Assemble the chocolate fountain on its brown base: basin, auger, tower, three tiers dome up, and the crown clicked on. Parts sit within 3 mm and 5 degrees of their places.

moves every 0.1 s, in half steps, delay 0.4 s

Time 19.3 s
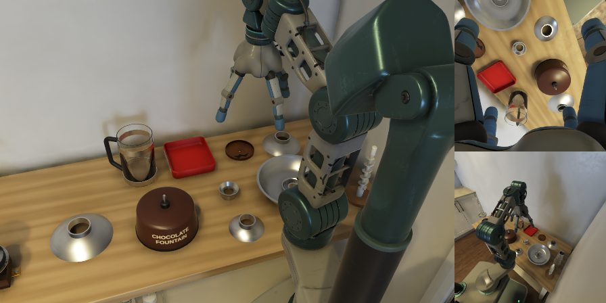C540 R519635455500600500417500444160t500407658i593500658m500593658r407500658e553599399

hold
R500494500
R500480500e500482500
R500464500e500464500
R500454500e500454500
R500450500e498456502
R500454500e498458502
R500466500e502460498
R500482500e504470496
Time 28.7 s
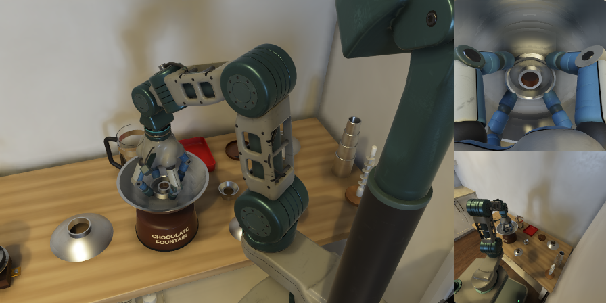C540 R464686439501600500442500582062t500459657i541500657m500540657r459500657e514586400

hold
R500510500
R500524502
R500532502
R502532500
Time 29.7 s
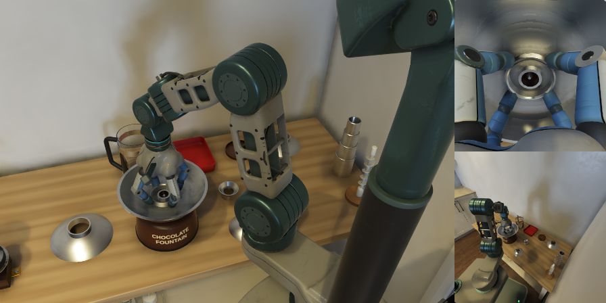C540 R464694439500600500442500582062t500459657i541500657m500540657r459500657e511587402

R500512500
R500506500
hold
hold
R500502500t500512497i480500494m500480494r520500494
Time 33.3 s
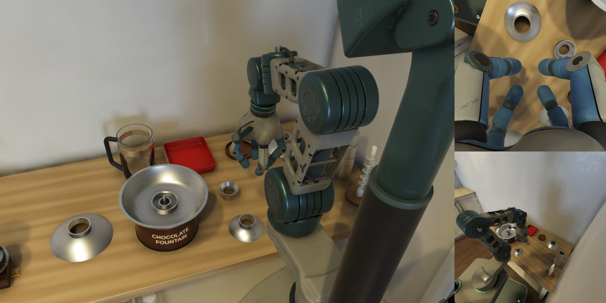C540 R524677452499600500488500599038t500471657i528500657m500528657r472500657e545587387

R606484522500524498500
R606484522500524498500
R606484522500524498500
R606484522500524498500
R606484522500524498500
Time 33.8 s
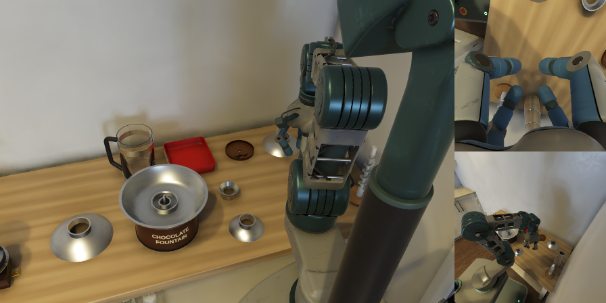C540 R555672458499600500512500599040t500470658i529500657m500529657r471500657e550586389

R606486522500524500500
R606488522500524500500
R598492520500522498500
R568508514502516498500
R536526507502508498500
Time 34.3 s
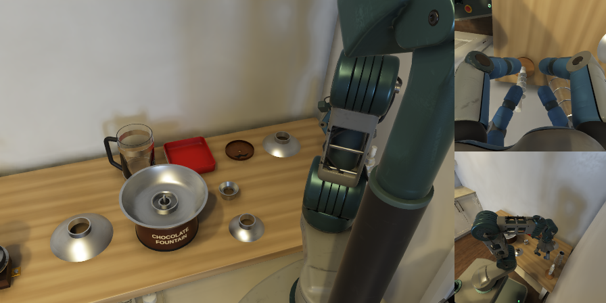C540 R583668465500600500534500594040t500470658i529500657m500529657r471500657e558585399

R512522502
hold
hold
hold
hold
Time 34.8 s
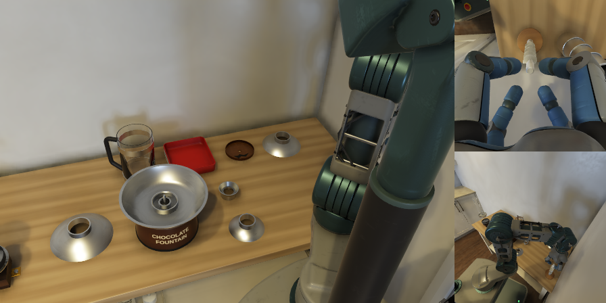C540 R604669469499600500549500587040t500470658i529500657m500529657r471500657e568585409

R500518500t500504500i496500500m500496500r504500500
R498536500t500504498i494500498m500495498r506500498
R498540500t500503500i497500500m500497500r503500500
R500532500t500505499i493500498m500494498r507500498
R500516498t500500501i500500501m500500501r500500501
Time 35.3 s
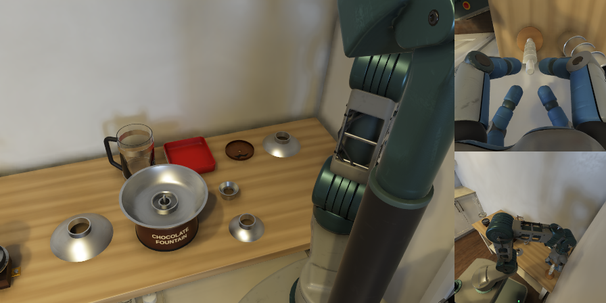C540 R604670469500600500549500587040t500470658i529500657m500529657r471500657e568585409

Rt500504498i493500497m500494498r507500497
Rt500498501i503500501m500502502r497500501
Rt500503501i498500501m500498501r503500501
Rm500499502r501500502
Rt500504500i497500501m500496500r503500501
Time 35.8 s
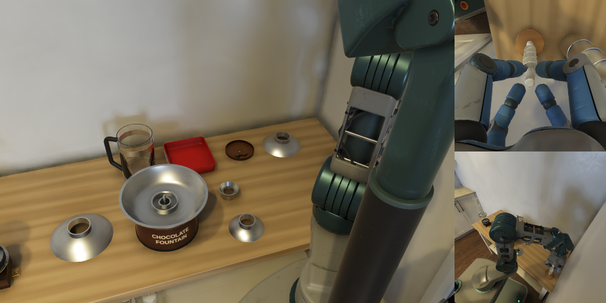C540 R604678469500600500549500587028t500476657i523500656m500524656r477500656e570586412

Rt500505500i496500500m500495500r505500500
Rt500505500i495500500m500495500r505500500
Rt500505500i495500500m500496500r505500500
Rt500505500i495500500m500495500r505500500
Rt500505500i495500500m500495500r505500500
